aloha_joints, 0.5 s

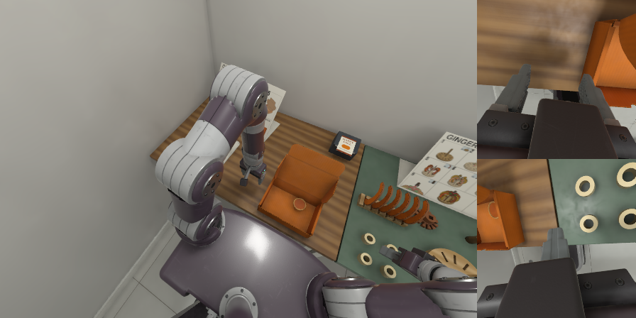R joints 56 38 -3 139 -107 -30 55, 297 -353 171, 37 32 -87, 2 -94 -33, 0. L joints -5 12 43 114 11 6 -10, 342 161 133, 8 -2 -100, -8 -100 2, 70. Torso joints 816. Base. Camera -1 33 838, 47 27 -84, 50 -87 0
[-0.081, 0.215, 0.752, 1.996, 0.184, 0.103, -0.181, 0.75, 0.983, 0.665, -0.045, 2.420, -1.864, -0.526, 0.957, 0.00, 0.816, 0.000, 0.000, 0.000]

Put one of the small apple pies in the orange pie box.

[0.231, 0.344, 0.622, 1.938, 0.008, 0.134, -0.181, 0.75, 0.983, 0.664, -0.044, 2.421, -1.863, -0.525, 0.956, 0.00, 0.816, 0.000, 0.000, 0.000]
